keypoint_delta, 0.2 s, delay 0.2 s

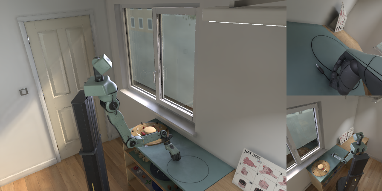R 206 1378 1600, 7 99 -8, 62 -11 -78, 0, tips 22 43 128, 25 66 131, 8 53 78, -13 50 69. Base. Camera 1381, -3 41 91, 100 6 0

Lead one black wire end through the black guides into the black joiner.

R500471499t502515492i503485491m500501500r500500501 B500500500
